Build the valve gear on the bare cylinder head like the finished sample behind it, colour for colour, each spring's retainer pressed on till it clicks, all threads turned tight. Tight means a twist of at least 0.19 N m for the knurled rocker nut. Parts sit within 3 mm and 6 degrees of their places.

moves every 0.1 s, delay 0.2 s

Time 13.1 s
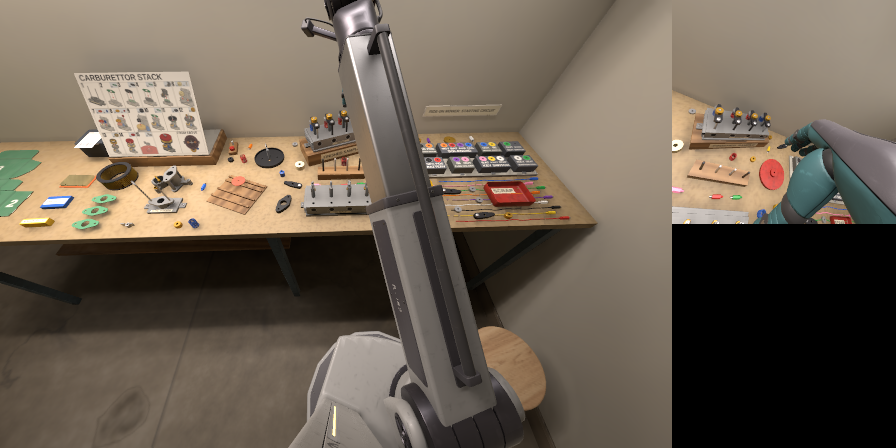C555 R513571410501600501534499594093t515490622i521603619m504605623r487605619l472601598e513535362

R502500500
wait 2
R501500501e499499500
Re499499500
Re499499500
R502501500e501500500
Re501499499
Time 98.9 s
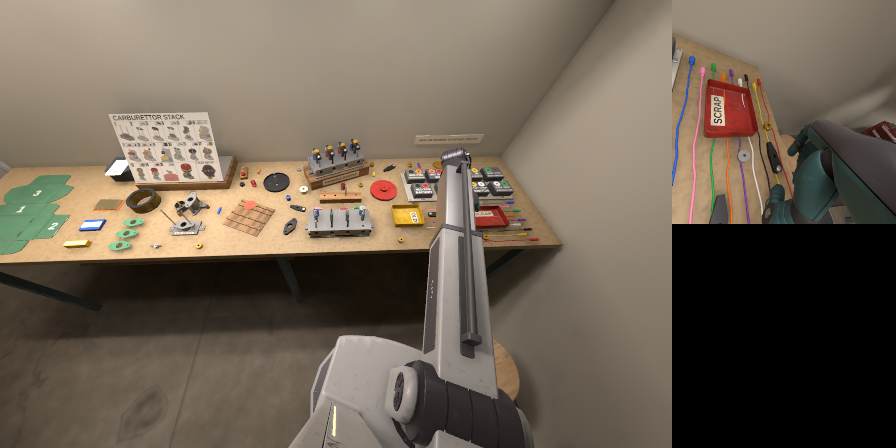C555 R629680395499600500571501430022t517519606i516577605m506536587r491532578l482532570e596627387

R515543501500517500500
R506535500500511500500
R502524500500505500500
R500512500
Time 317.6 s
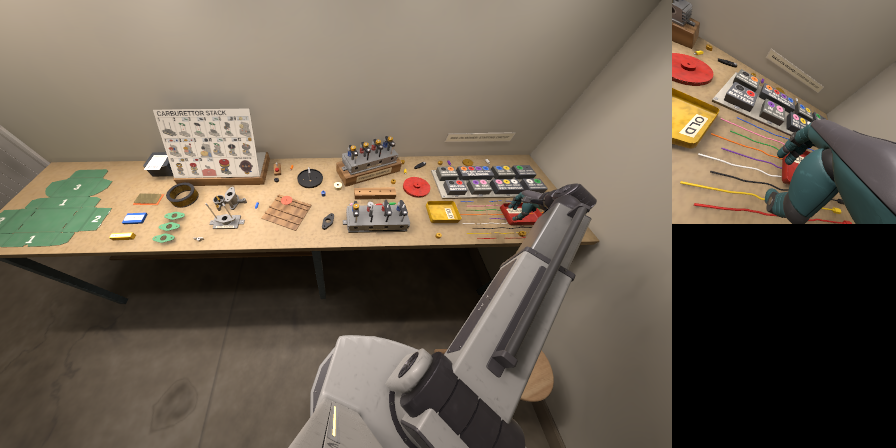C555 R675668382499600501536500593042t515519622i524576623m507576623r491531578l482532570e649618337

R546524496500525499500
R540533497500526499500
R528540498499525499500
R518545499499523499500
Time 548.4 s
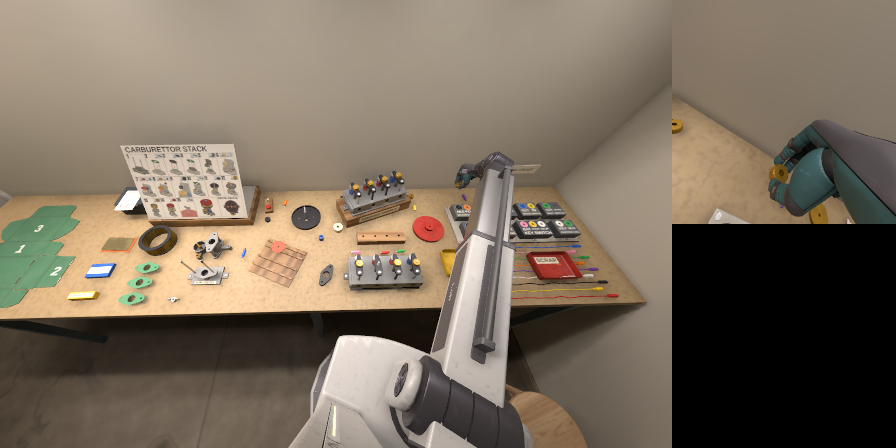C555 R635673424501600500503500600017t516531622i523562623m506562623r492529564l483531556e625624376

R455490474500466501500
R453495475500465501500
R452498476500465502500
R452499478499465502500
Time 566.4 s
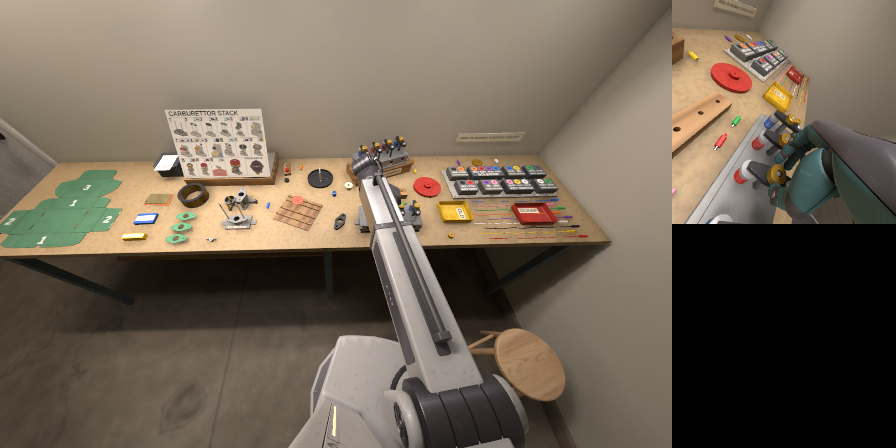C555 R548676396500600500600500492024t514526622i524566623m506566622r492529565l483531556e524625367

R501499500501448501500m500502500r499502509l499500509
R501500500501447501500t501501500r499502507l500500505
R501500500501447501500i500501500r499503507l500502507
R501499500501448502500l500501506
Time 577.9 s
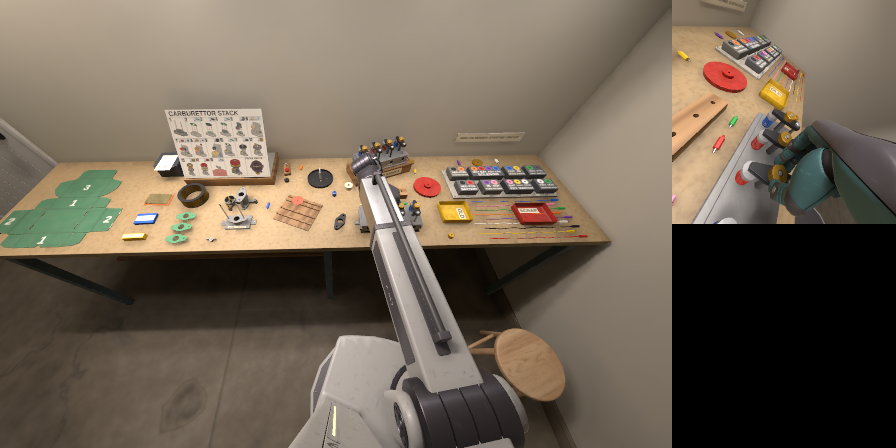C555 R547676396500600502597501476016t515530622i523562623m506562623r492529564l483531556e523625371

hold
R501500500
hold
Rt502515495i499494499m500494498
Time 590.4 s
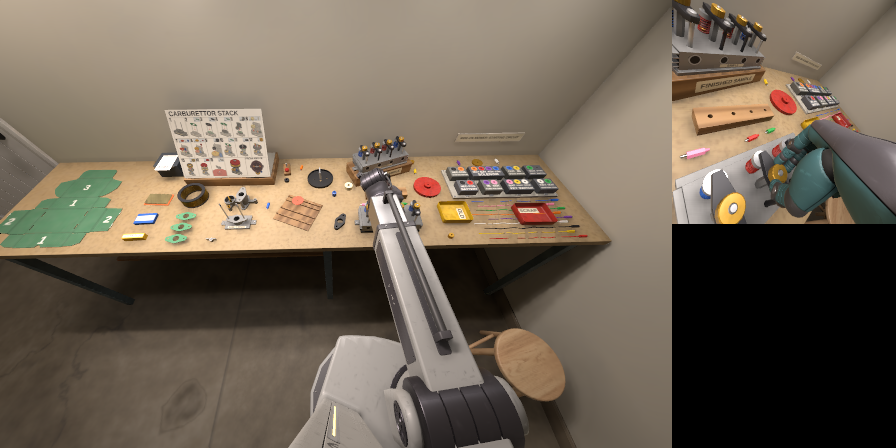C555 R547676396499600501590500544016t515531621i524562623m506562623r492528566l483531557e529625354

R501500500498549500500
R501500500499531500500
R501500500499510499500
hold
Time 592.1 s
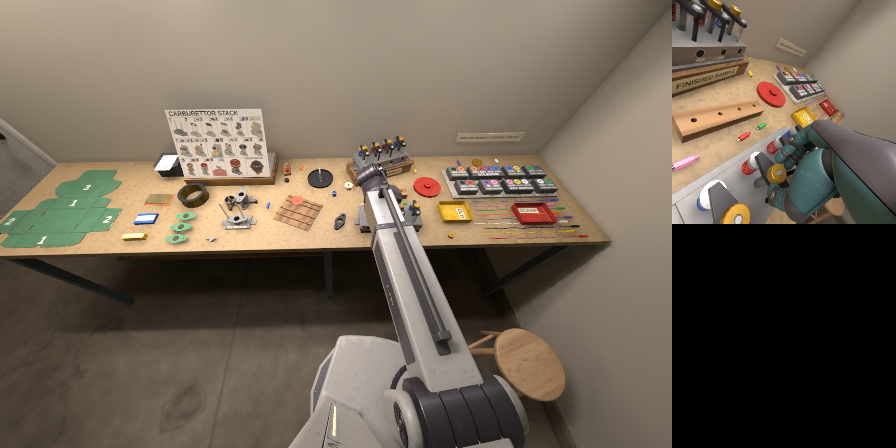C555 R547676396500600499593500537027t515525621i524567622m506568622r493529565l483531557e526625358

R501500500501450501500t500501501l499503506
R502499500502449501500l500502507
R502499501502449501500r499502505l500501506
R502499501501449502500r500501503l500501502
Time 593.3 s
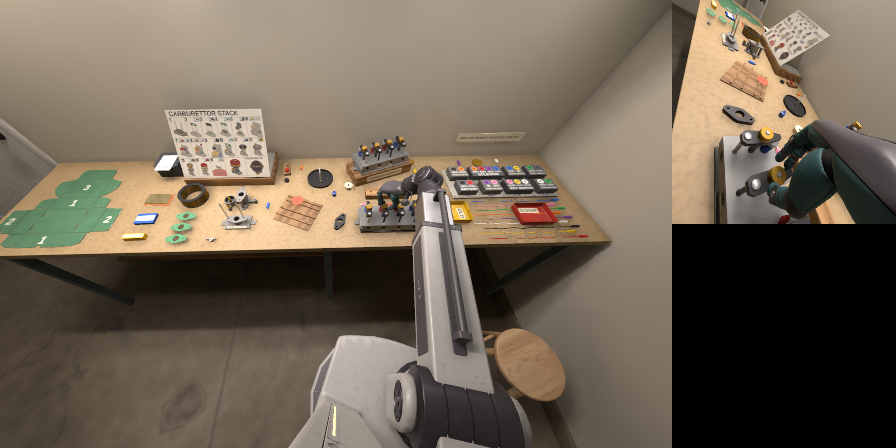C555 R547676396500600500428500569027t515526622i524569623m506569623r492531578l482532570e565625355

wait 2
R502501500t500504500i500498500m500496500
Rt500506500i500496500m500494500
R502502500500501500500m500494500
Rt500500499i500496500m500494500
Rt500499499i500496500m500499499
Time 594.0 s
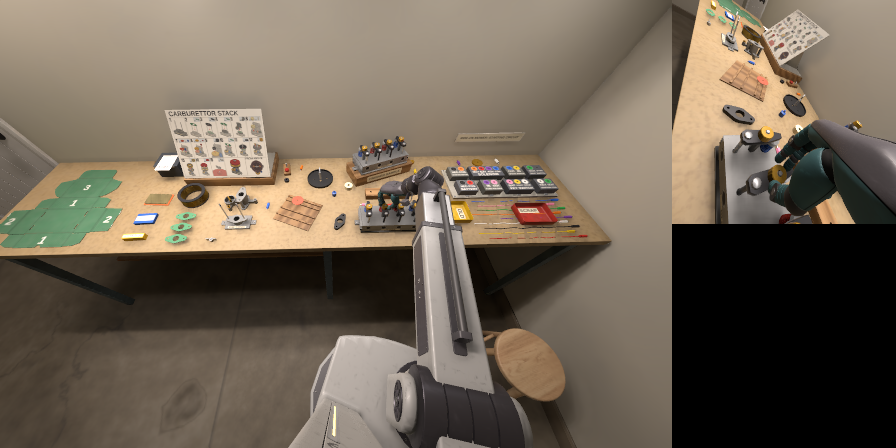C555 R547676396500600500428500570022t515529622i524567623m506565623r492531578l482532570e565625355

R501501501500501500500i500496500
R502501500t501507498i499499499m500494498
R502500500500502500500t502518494i498494498m500489496r500499496l501499497
R502500500499509500500t502522492i498491497m500487495l502499496
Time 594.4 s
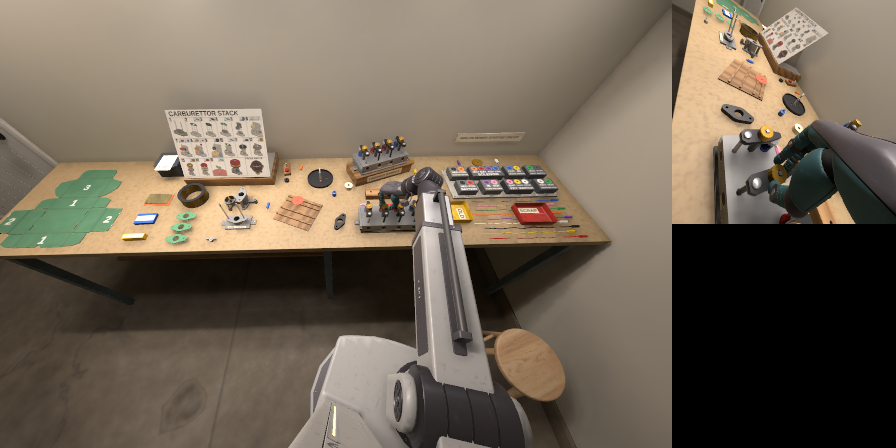C555 R547677396500600500429500571020t515529622i524563623m506564623r492531578l482532570e565625355

R501500500499515500500r500499496
R501500500500518500500i499490498r500499496l502500496
R501500500500519500500m499487495r500499496l501499496
R501500500500519499500r500499496l501499496
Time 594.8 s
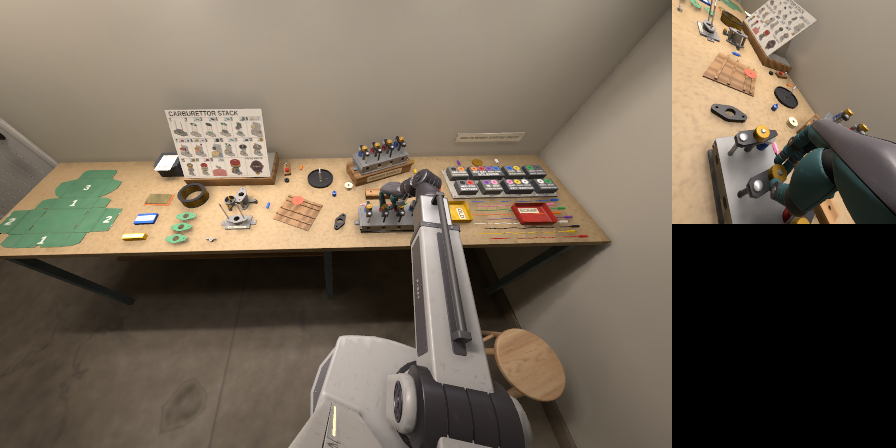C555 R547677396500600500442500581016t515531621i524563622m507563623r492530574l483531566e563625352

R501500500500519499500t502521492i498490497r500499496l501499496
R501500500500519500500r500499496l501500496
R501501500500519500500r500499496
R502501500500519500500t503521492r500499496l500500498
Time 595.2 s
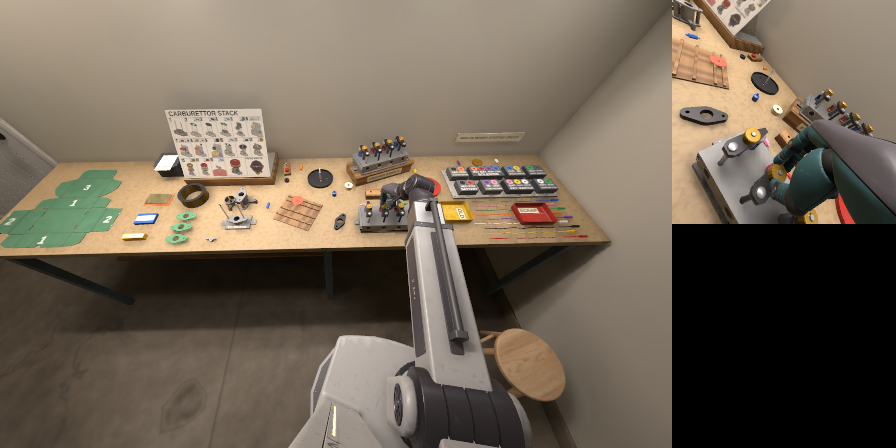C555 R547676396500600500468500595016t515531621i524562623m507563623r492529570l484530561e558625347

R502500500500519500500r500500496l500500498
R502501500499519500500t503524490i497489497m499485494l500501499
R501501500499519499500t502522491i498490497m499486494r500500497l500501499
R501501500500519499500t502521492m499487494r500501497
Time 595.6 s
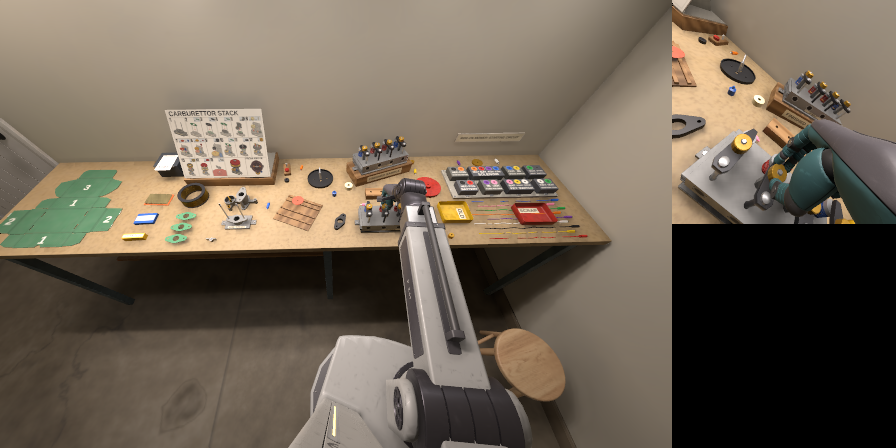C555 R547676396500600500496500600016t516531621i524563623m506562623r492528566l483530557e552625344

R502501500500520500500t503524490i498488497m499486494
R502501500500520500500t502521492i498490498m499487495
R502501500499519500500t502524490i498488497m499486494
R502501500499519500500t503527488i497487496m500485493
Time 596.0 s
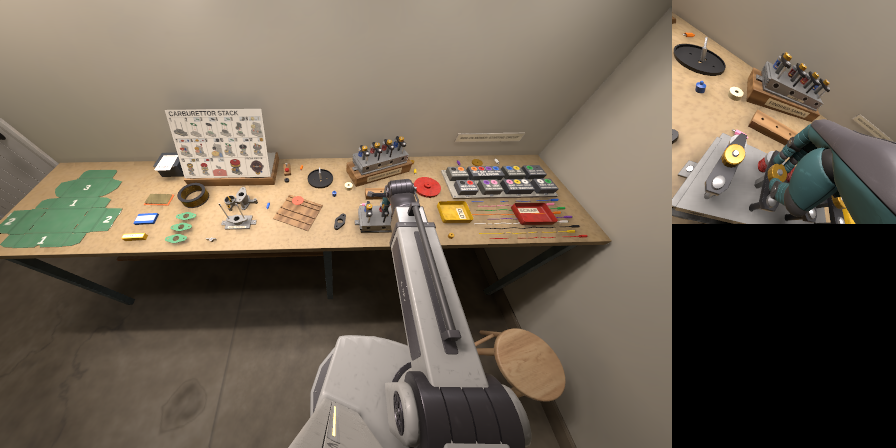C555 R547676396500600500526500597016t516531621i524563623m506562623r492529564l483531556e545625343

R502501500499519500500t503528488i497486496m500484493
R502501500500519500500
R501501500500519500500
R501501500499519500500
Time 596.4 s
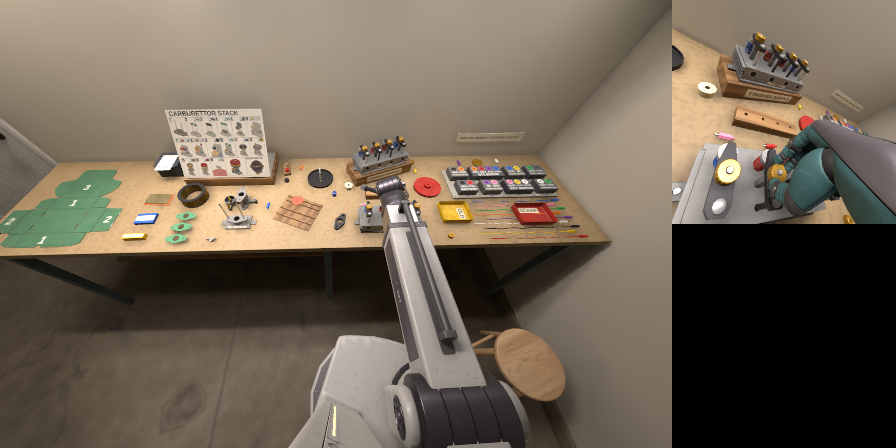C555 R547676396500600500552500585016t516531622i524563623m506562623r492529563l483531556e538625345

R502501501499519500500
R502501500499519500500
R502501500499519500500
R502501500499520500500
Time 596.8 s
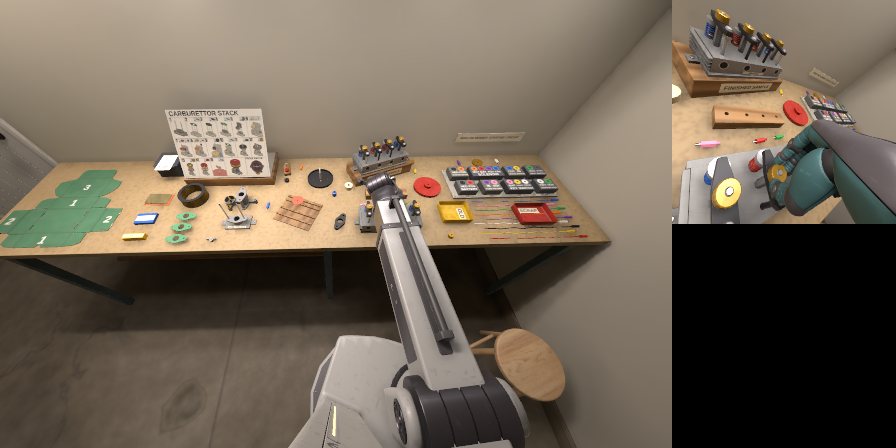C555 R547676396500600500574500567016t514531622i524562623m506562623r492529563l483531556e533625349

R502501500499519500500
R502501499499514500500
R502501499499509500500t509528487m499483492
R503501499499507500500
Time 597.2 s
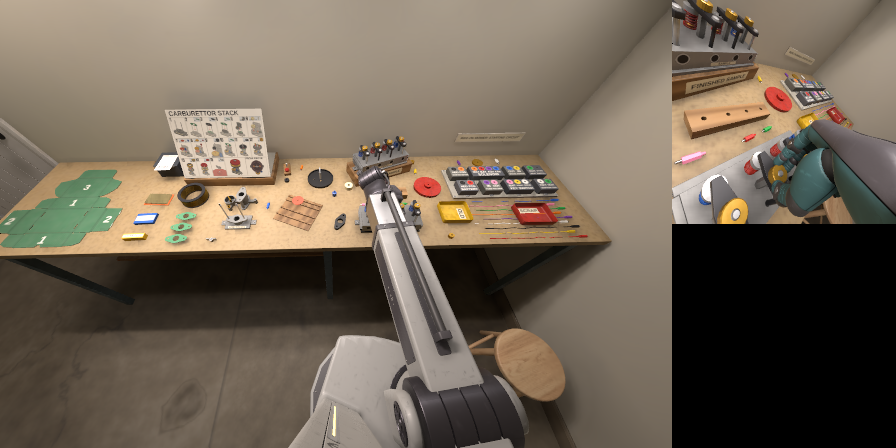C554 R554674400500600500590500544015t511531622i524561623m507563624r492529563l483531556e535623359

R503501499499507500500
R501500500500499500500
Rt511529487i497489497
hold
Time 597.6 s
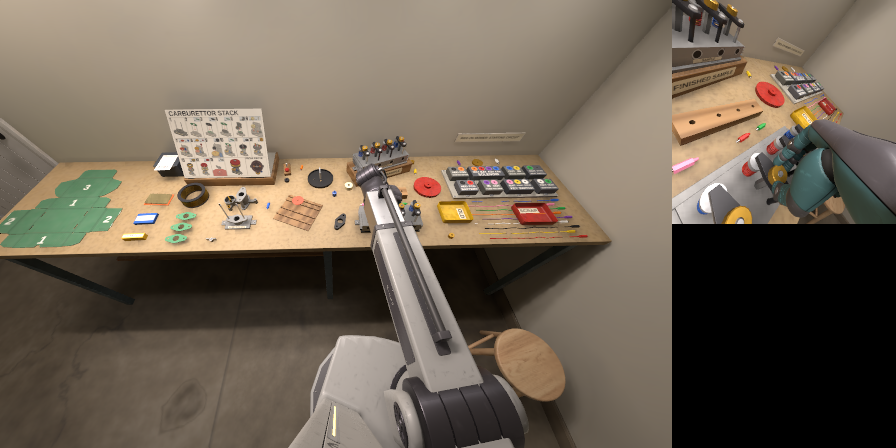C554 R555674400500600500593499536016t510531622i524560622m507563624r492529563l483531556e534623362

hold
Rt512529486i498488496m498482491
Rt509521492i498492498m498487495
Rt502506499i499498500m499496499r500500499
R502499499500499501500t499500500i499501500m500501500r500500499
R502499499500500501500t500499500r499500500
R501499498500496500500i500501500m501501499r499500500
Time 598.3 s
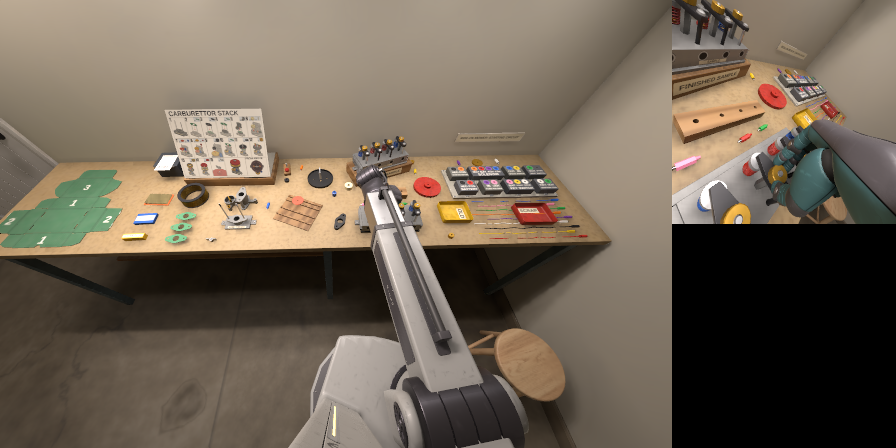C555 R547676396501600501592499539017t511530622i524561623m507563624r492529563l483531556e526625357

R501500499500479500500t500500499r500500499
R501500500500467501500t500498499i500503500m500503500r500500501l500500501
R501499500500476500500t502494500i499506500m499506500r500500503l500501504
R501499500500491500500t503496500i499507499m499505500r500499506l500500506
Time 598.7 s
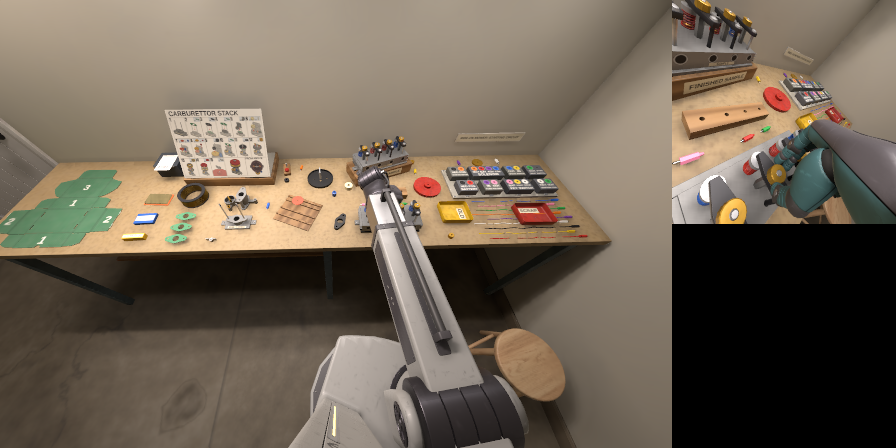C555 R547676396500600501589499545021t511529622i524564623m508565624r492529564l483531556e529625353

Rt503499500i500503499m499502499r499501509l500500509
Rt502501500r499501506l500500505
Ri500499500r500501504l500501507
Rr500501503l500501506
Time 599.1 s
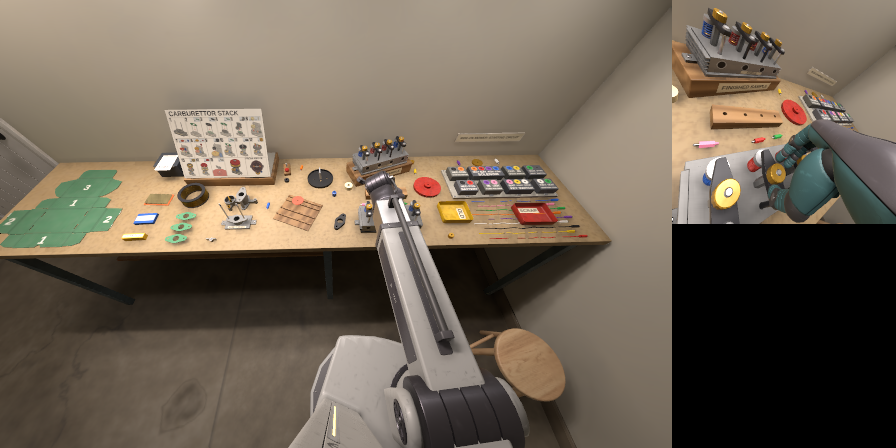C555 R547676396500600500573500568031t514524622i523570623m507570623r492528570l482531562e532625349

Rt500501500r500501503
Rr500501502
Rr500501501
hold
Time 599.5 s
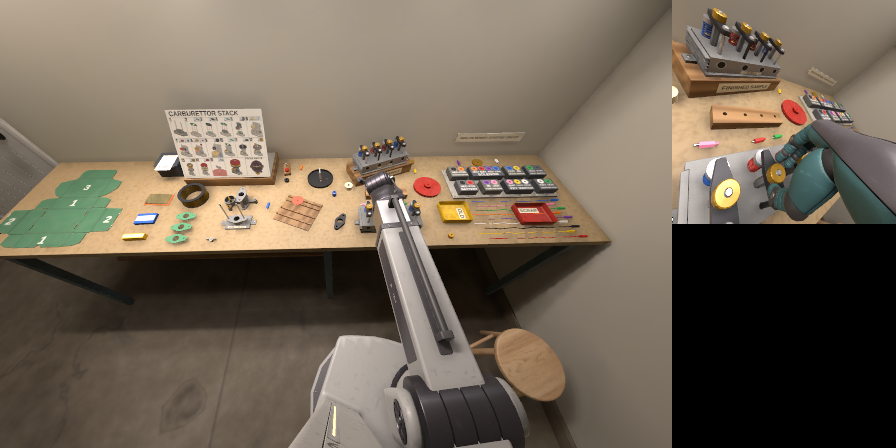C555 R547676396500600500573500568029t515526622i523569623m506569623r492530577l482532569e532625349

Rt500501500i500499500m500499500
R501501501t500504500i500496500m500496500
Rm500496500
R501501501500501500500t500504500i500496500m500496500
R501501500t500499500i500496500m500496500
R501501500i500496500m500496500
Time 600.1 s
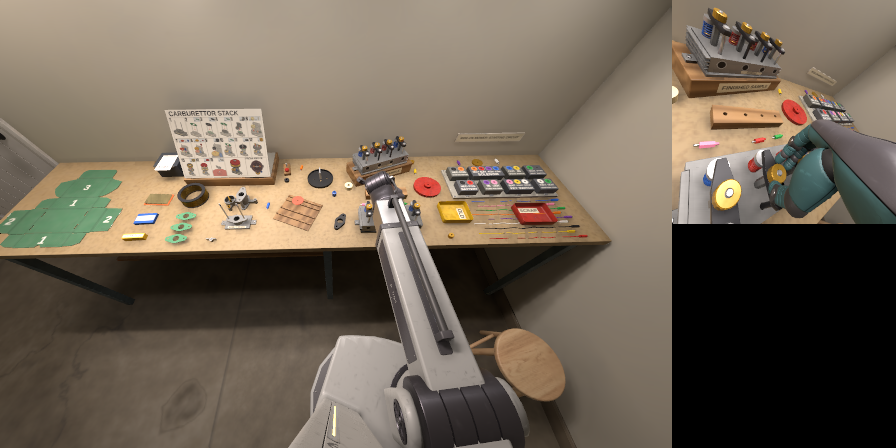C555 R547676396500600500573500568022t515529622i523566623m506566623r492531578l482532570e532625350

R501501501500501500500t501500500i500499500m500501500
Rt502513497i499494499m500495498r500499498l501500499
R501500500500503501500t503523491i498489497m499490495r500499496l501499496
R501500500500509501500t503529488i498485496m499486494
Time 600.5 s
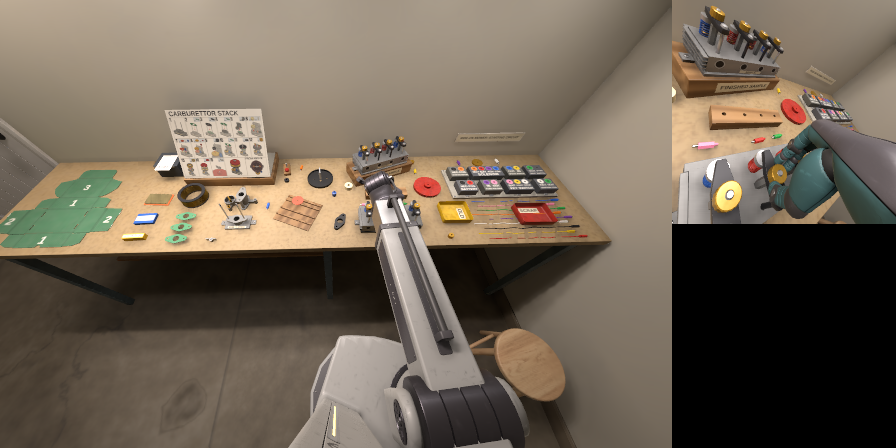C555 R547676396500600500575499567020t515528622i524564623m506564623r492531578l482532570e531625350

R501500500500515500500t503527488i498485495r500499496l502499496
R501500500500518500500t504527488i498484495m500486494r500499496l502500496
R501500500499519500500r500499496l501500496
R502500500499519500500t507527488i497486496m499485494r500499496l501499496
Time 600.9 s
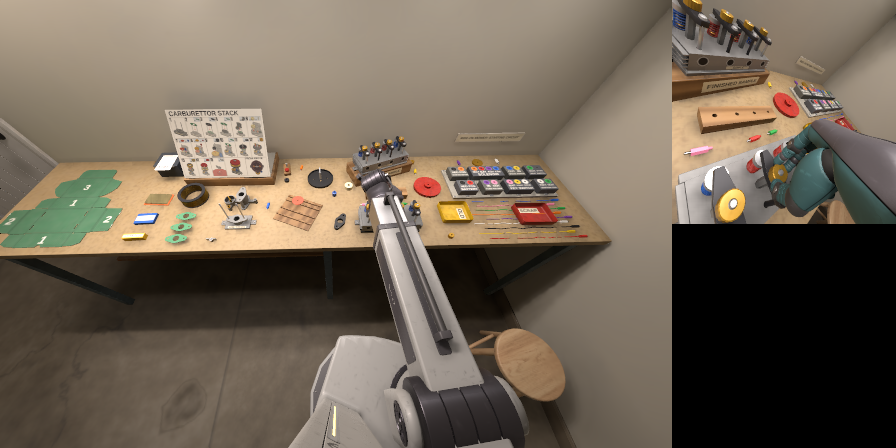C555 R547676396500600501584500554016t513532621i524562623m506563622r492530574l483531565e529625352

R502500500500520500500t508527488m498484493r500499496l500499496
R501500499500520500500t510527488r500499496
R501500499499518500500t512527488r500499496l500500498
R502499499499513500500r500500496l500501498
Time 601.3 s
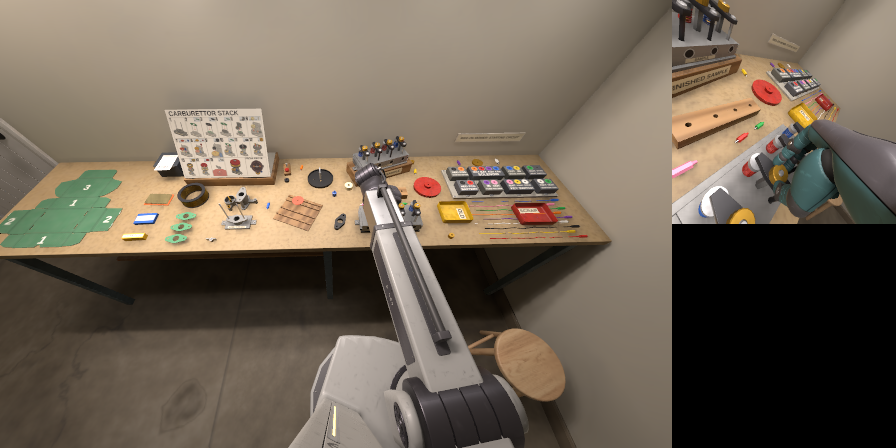C555 R547676396500600501596500527015t509532621i525561622m506563623r492529569l484530560e526625359

R502499499499509500500
R501500500500498500500t515527488i496486496r500500497
hold
hold
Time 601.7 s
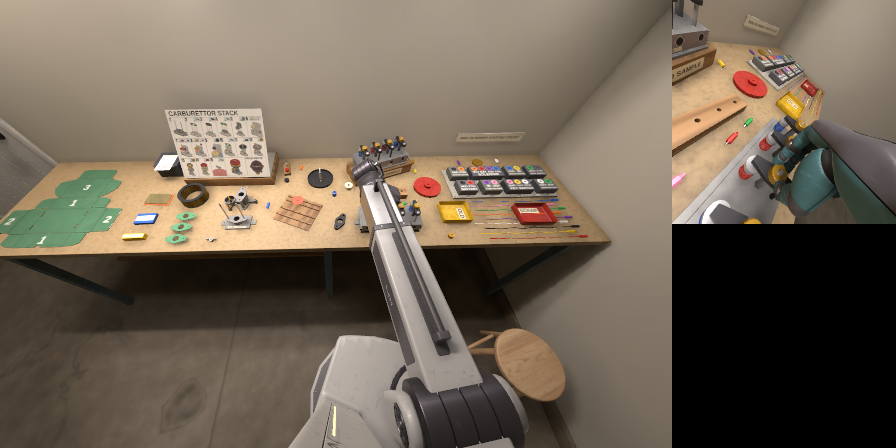C555 R547676396500600500599500511014t509532621i525561623m505562622r492528566l483531557e524625364

Rt514528487i496484495m500487494r500501498
hold
Rt510518494i497490498m500492497r500500499
R501499501t502503499i500498499m500498499r500499500
Rt500499500i501500500m499500500r500499501
R500498501m500500499
R500496501t501500500i500501500m500500499
R501492500t501499500m500500499
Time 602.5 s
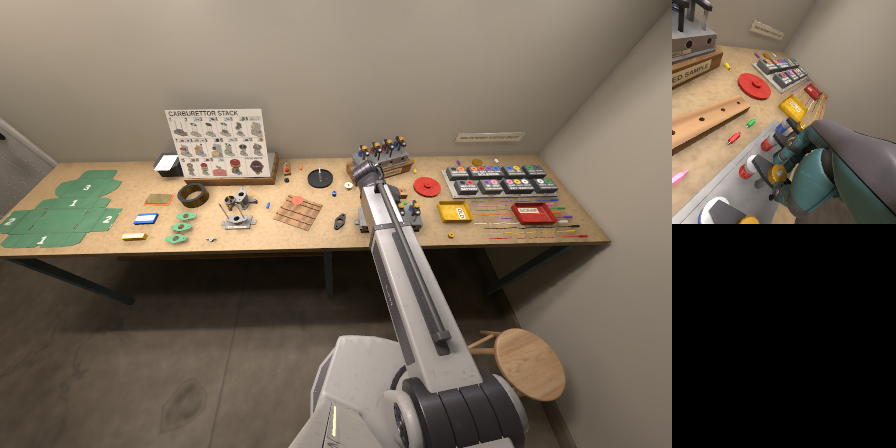C555 R547676396500600501599500515017t509530621i525563623m506563623r493528565l483531557e524625363

R501491500t501496499i499504500m500503499
Rt502493500i499508500m500508500r499500503l500500502
Rt503493501i499508500m501508501r499502507l499500509
Rt504496501r499502507l499500506
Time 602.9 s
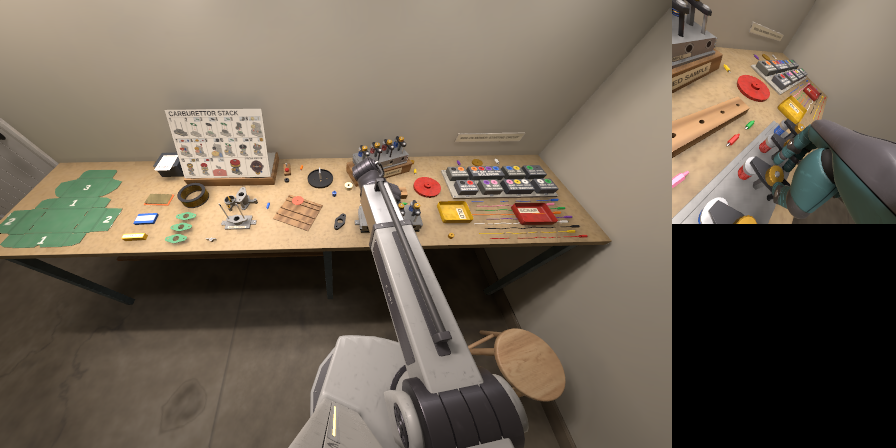C555 R547674396500600501599500515021t510529621i525565623m505565622r493528565l483531557e524623363

Rm501501501r500501505l500501509
Rt502500500r500501503
Rr500501503l500501506
Rr500501503l500501502
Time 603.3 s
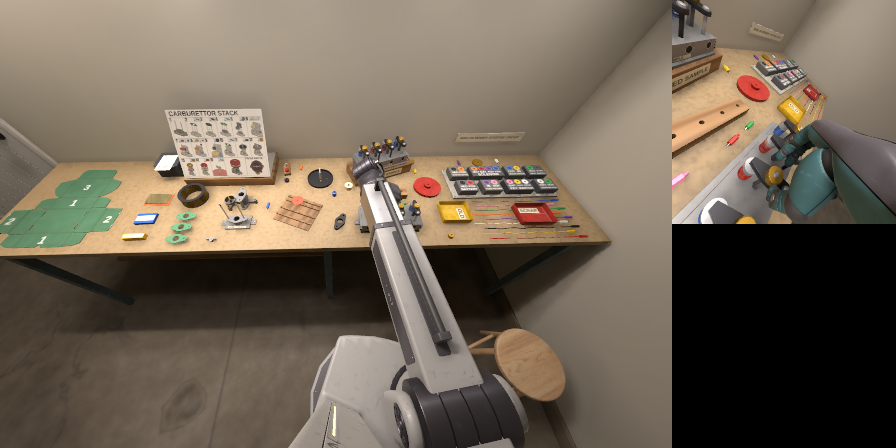C555 R547673396500600501599500515035t514523622i524572623m506572623r492529573l482531565e524623363

Rl500501502
Rr500501501l500501502
hold
R502498500500498500500t500498500i500502500m500503500
R502494498500493500500t500494500i500506500m500506500
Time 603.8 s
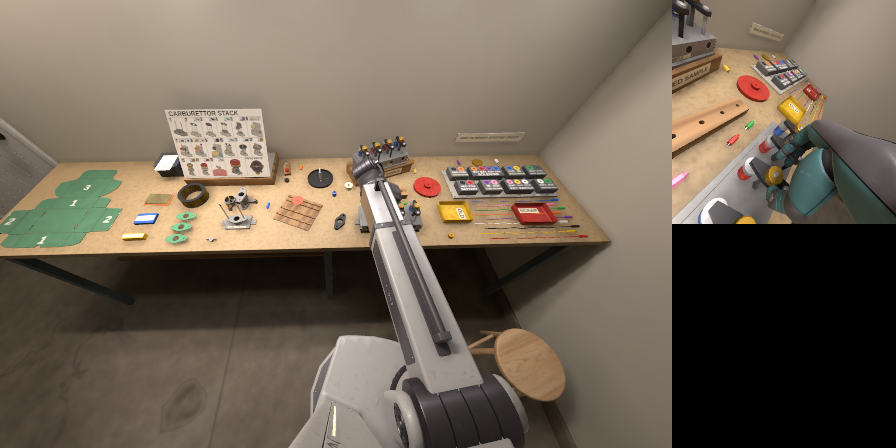C555 R547673396500600501599500515034t515523622i524572623m507572623r492531578l482532570e524623363

R502490495500487500500t500491501i500509500m500509500
R502486493500480501500t500489501i500510500m500510500
R502484493500476501500t500492500
R502483492500473500500
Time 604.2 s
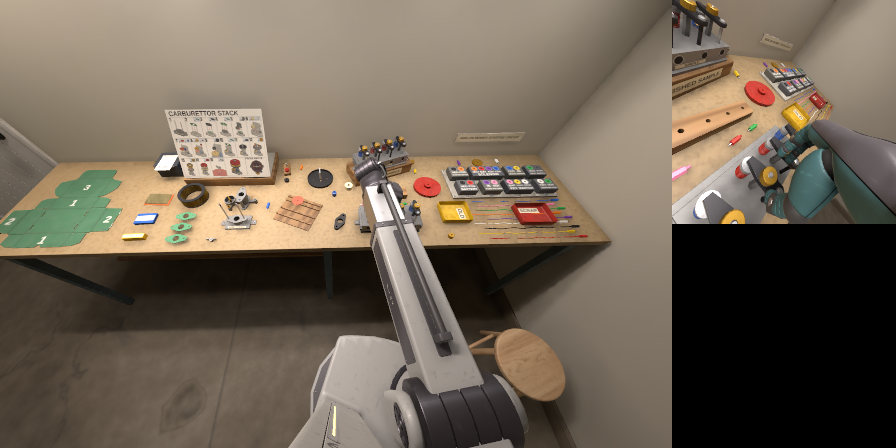C555 R547670395500600501596500530049t515516622i524580623m507580623r492532578l482532570e525621359

R503484492500472500500
R503484493500474501500
R502486494500477500500
R502488494500483500500
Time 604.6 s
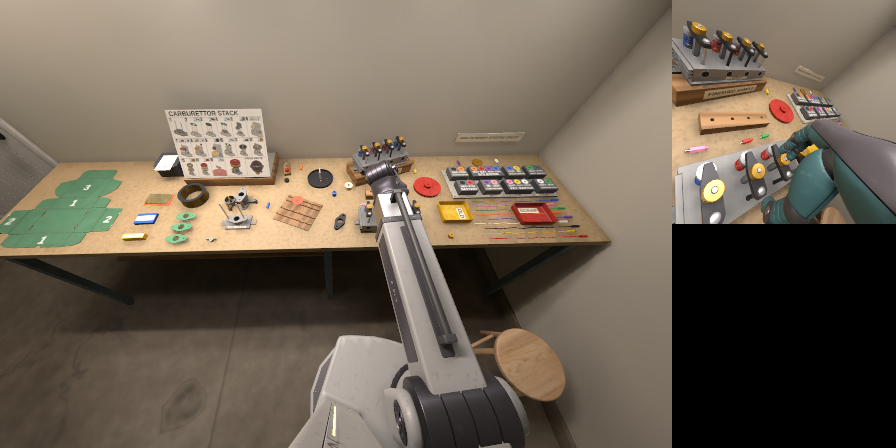C555 R548663391500600500576500565060t515510622i524585623m507585623r492532578l482532570e531615347

R502492496500489501500
R502496498
R502499500
hold
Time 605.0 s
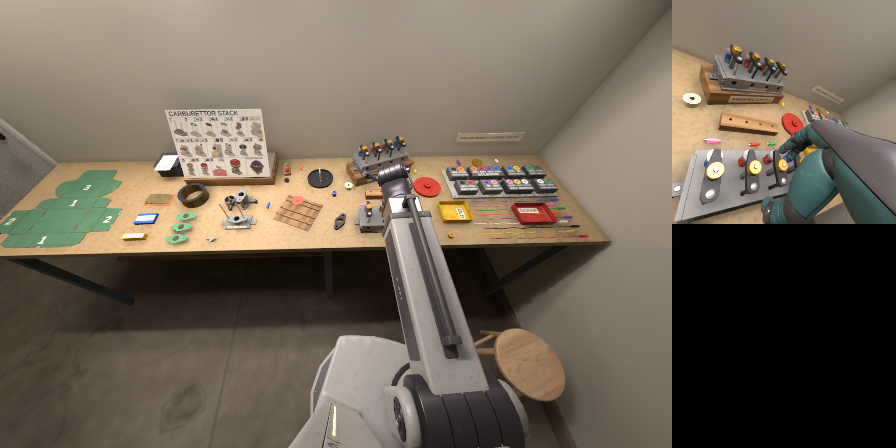C555 R548658389500600499559501581060t515510622i524585623m507585623r492532578l482532570e536611340

hold
hold
hold
hold
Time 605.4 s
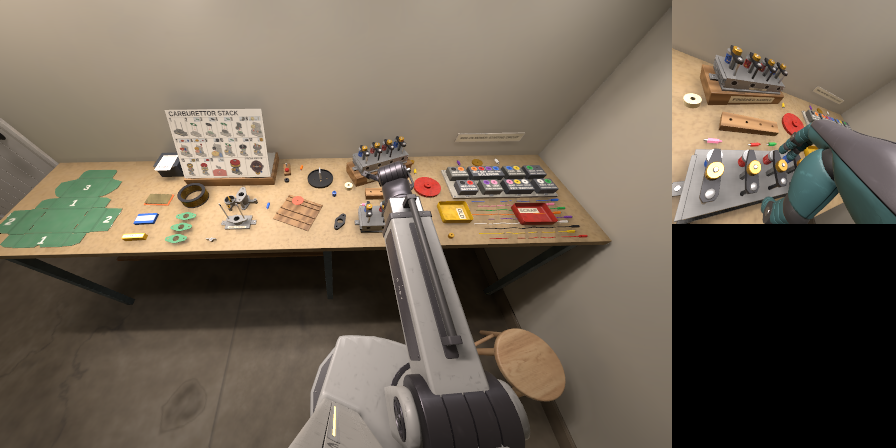C555 R548658389500600500559501581060t515510622i524585623m507585623r492532578l482532570e537610340

hold
hold
hold
hold
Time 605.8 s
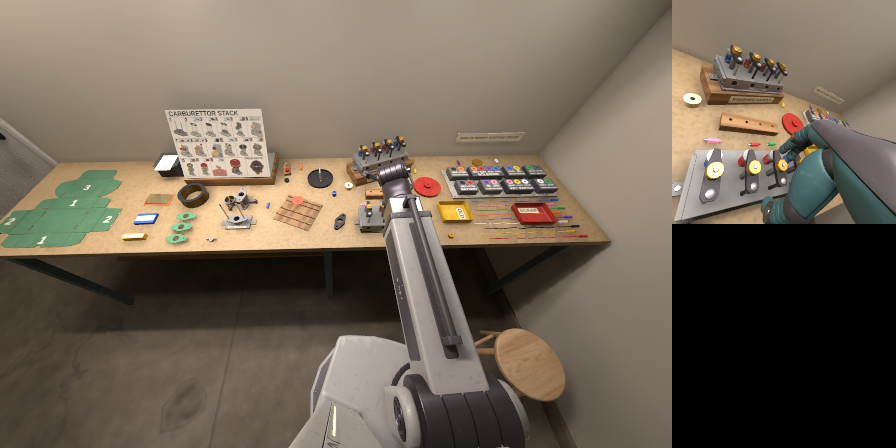C555 R548658389500600500559501581060t515510622i524585623m507585623r492532578l482532570e537610340

done
